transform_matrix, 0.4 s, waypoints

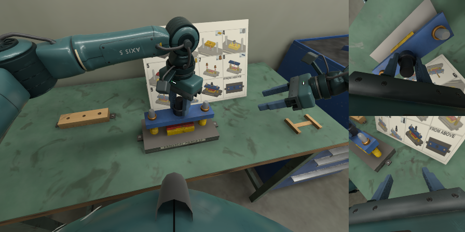R 503 -297 963, 37 66 -65, 87 -50 0, 70. L 458 -15 969, 0 0 -100, 66 75 0, 37. Base. Head 0 47. Camera 109 0 1307, 68 0 -73, 0 -100 0
right matrix: 0.325 0.869 0.374 0.503 0.563 -0.496 0.661 -0.297 0.759 -0.005 -0.651 0.963; gripper: 0.070
left matrix: -0.753 0.658 0.002 0.458 0.658 0.753 -0.001 -0.015 -0.002 0.001 -1.000 0.969; gripper: 0.037
base: 0.000 0.000 0.000
head: -0.001 0.821

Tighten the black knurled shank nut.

right matrix: 0.325 0.869 0.374 0.503 0.563 -0.496 0.661 -0.297 0.760 -0.005 -0.650 0.963
left matrix: -0.597 0.802 0.002 0.458 0.802 0.597 0.000 -0.016 -0.001 0.001 -1.000 0.970; gripper: 0.052
